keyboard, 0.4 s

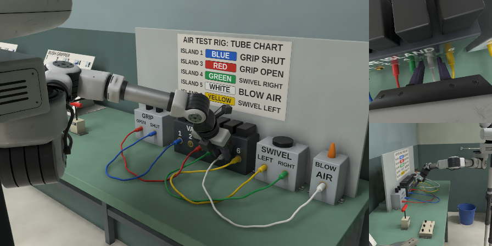R 114 462 1039, 37 81 45, 76 2 -65, 32. Base. Camera 521, 0 33 95, 100 1 0

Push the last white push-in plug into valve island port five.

> a18 r41 s23 k1
